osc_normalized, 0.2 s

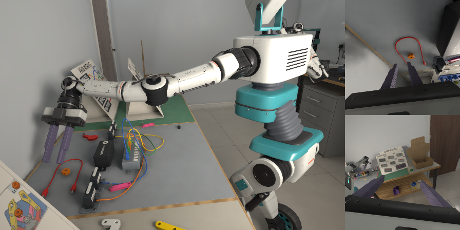R 334 -352 302, 55 76 -33, 67 -65 -37, 128. L 263 856 52, -44 51 -74, -70 -71 -7, 35. Base. Camera -445 927 419, 73 -58 -36, -63 -78 -4

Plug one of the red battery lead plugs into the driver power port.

[0.000, 0.000, 0.000, 0.000, 0.000, 0.000, -1.00, -0.206, 0.105, 0.018, 0.044, 0.119, -0.015, 0.46, 0.000, 0.000, 0.000]
